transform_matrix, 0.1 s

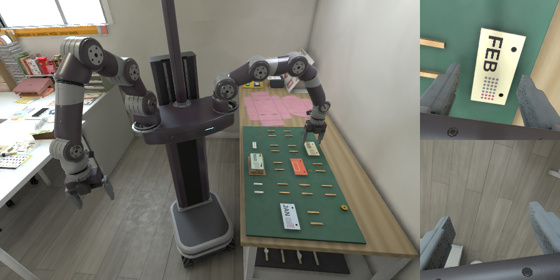R 341 -409 1034, 0 0 -100, 0 100 0, 94. L 190 647 869, 1 -1 -100, 43 90 -1, 73. Base. Camera 931 -165 1621, -77 23 -59, 33 94 -5
right matrix: -1.000 0.000 -0.002 0.341 0.000 1.000 0.000 -0.409 0.002 0.000 -1.000 1.034; gripper: 0.094
left matrix: -0.905 0.425 0.008 0.190 0.425 0.905 -0.011 0.647 -0.012 -0.007 -1.000 0.869; gripper: 0.073
base: 0.000 0.000 0.000

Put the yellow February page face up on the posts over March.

right matrix: -1.000 0.000 -0.001 0.341 0.000 1.000 0.001 -0.410 0.001 0.001 -1.000 1.034
left matrix: -0.905 0.426 0.008 0.191 0.426 0.905 -0.002 0.659 -0.009 0.001 -1.000 0.868
